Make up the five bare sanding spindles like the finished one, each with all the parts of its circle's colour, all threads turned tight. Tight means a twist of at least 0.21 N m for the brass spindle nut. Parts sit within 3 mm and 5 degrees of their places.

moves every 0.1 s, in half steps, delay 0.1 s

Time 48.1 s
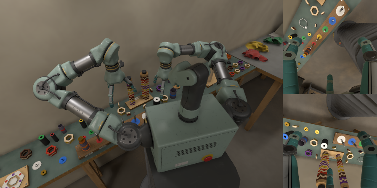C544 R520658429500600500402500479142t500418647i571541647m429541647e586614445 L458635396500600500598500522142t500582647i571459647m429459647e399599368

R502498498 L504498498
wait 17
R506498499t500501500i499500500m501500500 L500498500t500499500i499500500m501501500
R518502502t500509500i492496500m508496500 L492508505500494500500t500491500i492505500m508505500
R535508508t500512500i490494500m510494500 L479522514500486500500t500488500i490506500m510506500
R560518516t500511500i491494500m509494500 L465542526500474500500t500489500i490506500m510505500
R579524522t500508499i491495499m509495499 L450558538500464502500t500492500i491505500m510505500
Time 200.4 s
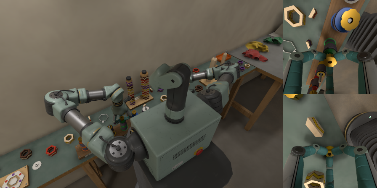C544 R552729459500600500451500413013t500485632i512506632m487506631e617646442 L452701406500600500597500475022t500519631i516490631m484490631e397619369

L502494496500654500500
L502494496500654500500
L502494496500654500500
L502494496500644500500
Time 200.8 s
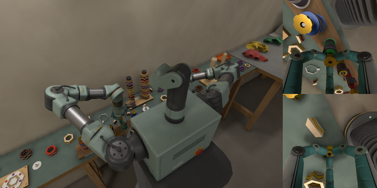C544 R552729459500600500451500413013t500485632i512506632m487506631e617646442 L452701406500600500541500409022t500519631i516490631m483490631e399613370

L500494496500604500500i476515478m526514477
hold
Lt500484488i478513481m524512479
Lt500482487i476514478m526514477
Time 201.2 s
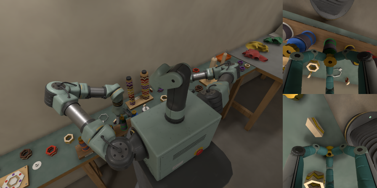C544 R552729459500600500451500413013t500485632i512506632m487506631e617646442 L452701406500600500476500403022t500519631i516491631m484490631e401609371

Lt500483488i477514480m524513479
Lt500487491i481511485m521511484
Lt500493496i489506494m512506493
L500496496t500499500i499500500m501500500
L500498496500474500500t500501500i501500500m499500500
L500498496500426500500t500502499i501499499m499499499
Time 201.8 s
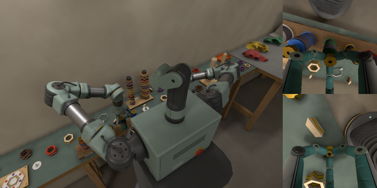C544 R552729459500600500451500413013t500485632i512506632m487506631e617646442 L452701406500600500475500403024t500520632i516490633m483489633e401609371

L500500496500382500500t500503499i502499499m498499499
L500498498500358500500t500506500i505497499m496498499
L500500496500350500500i506497500m495499500
L500498498502348500500t500503501i504498500
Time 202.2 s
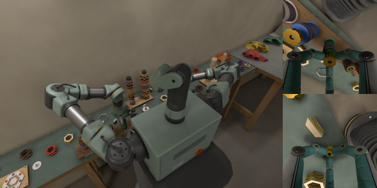C544 R552729459500600500451500413013t500485632i512506632m487506631e617647442 L452701406500600500529500404031t500524631i520489632m480487632e399613370

L500498496500346500500i502499501m498500501
L500498498500346500500
L500498498500346500500
L500498498500346502500
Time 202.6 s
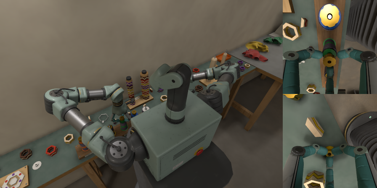C544 R552729459500600500451500413013t500485632i512506632m487506631e617647442 L452701406500600500593500462039t500527632i524486633m476487633e397619369

L500498496500348502500
L500498496500348502500
L500498496500348500500
L500498498500346500500
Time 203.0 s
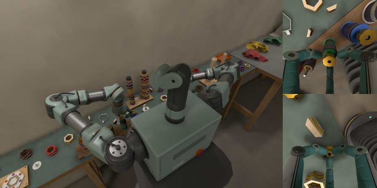C544 R552729459500600500451500413013t500485632i512506632m487506631e617647442 L452701406500600500587500549039t500527632i524486633m476487633e395625368

L500498498500346500500
L500498498500346502500
L500498498500348502500
L500498498500348502500
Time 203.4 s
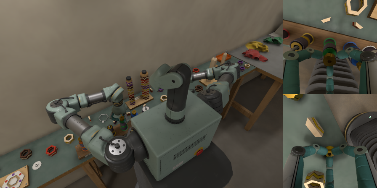C544 R552729459500600500451500413013t500485632i512506632m487506631e617647442 L452701406500600499516501599039t500527632i524486633m476487633e394633367

L500498496500348500500
L500498496500346500500e501560492
Rt500506496 L500498496500346500500
L500498498500346502500
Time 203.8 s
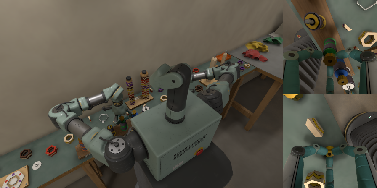C544 R552729459500600500451500413013t500485632i512506632m487506631e617646442 L452701406500600499433501575039t500527632i524486633m476487633e394641366

L500498498500348502500
L500498498500348502500
L500498498500348500500
L500498498502348500500
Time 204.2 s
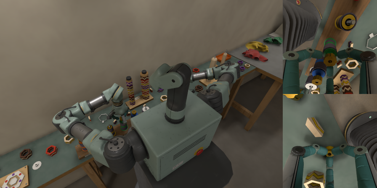C544 R552729459500600500451500413013t500486632i512506632m487507632e617646442 L452701406500600499400500494039t500527632i524486633m476487633e395650365

L500498496500374500500t500494501i496503500m505502500
L500498496500422500500
Lt500495500i495502500m505503500
Lt500497500i495502500m505503500
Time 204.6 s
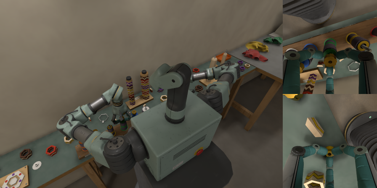C544 R552729459500600500451500413013t500486632i512506632m487507632e617646442 L452701406500600500431500428032t500523633i521488633m479488633e397658365

Lt500502500i495502500m505503500
Li496503500m500500499
L500498496500528500500t500496497i495503496m506504495
L500498496500576500500t500487492i484509487m517510487
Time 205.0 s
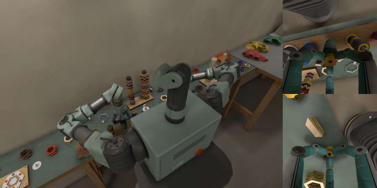C544 R552729459500600500451500413013t500486632i512506632m487507632e617646442 L452701406500600500434500425027t500523633i517490633m482489634e397658365

L498498496500620500500t500484490i480511483m522512483
L500496498502644500500i482511485m521511484
L500496498502650500500t500486492m520511485
L500496498502652500500t500485490i480513483m522512482
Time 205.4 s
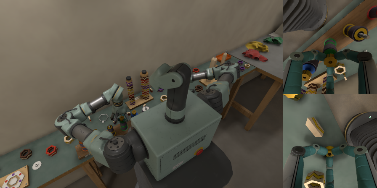C544 R552729459500600500451500413013t500486632i512506632m487507632e617646442 L452701406500600499404500472023t500520631i516490631m483491632e396652365

L500496498500652500500t500482488i477514480m524513479
L500496498500652500500t500481486i475515477m526514476
L500494498500652500500t500481487m526514477
L500494498500652498500
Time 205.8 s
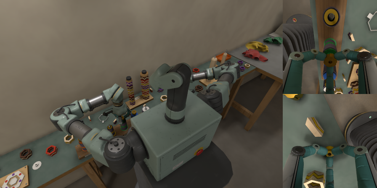C544 R552729459500600500451500413013t500486632i512506632m487507632e617646442 L452701406500600500418500557022t500520631i516491631m484491631e394643366

L500494498500654498500
L500494498500654500500
L502494498500654500500
L502494498500652500500
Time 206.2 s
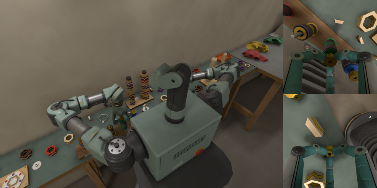C544 R552729459500600500451500413013t500486632i512506632m487507632e617646442 L452701406500600500493500600022t500520631i516491631m484490631e394635367

L502494498500652500500
L502494498500652500500
L502494498500654500500
L502494498500654498500
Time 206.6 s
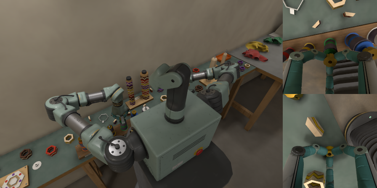C544 R552729459500600500451500413013t500486632i512506632m487507632e617646442 L452701406500600500573500568022t500520631i516491631m484490631e395627368

L502494498500654498500
L504494498500652500500
L504494496500652500500
L504494496500652500500
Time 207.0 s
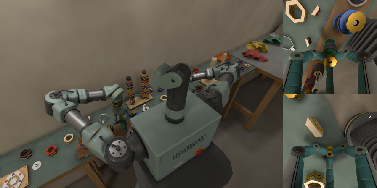C544 R552729459500600500451500413013t500486632i512506632m487507632e617646442 L452701406500600500599500486022t500520631i516491631m484490631e396620369

L502494496500654500500
L502494496500654500500
L502494496500654500500
L502494496500652500500i475514478m526515476
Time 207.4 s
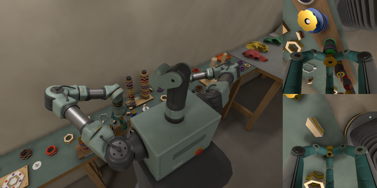C544 R552729459500600500451500413013t500486632i512506632m487507632e617646442 L452702406500600500551500414022t500520631i516491631m484490632e399614370

L502494496500626500500
L502494496500580500500
Lt500483488i476513480m525514478
Lt500482488i476514480
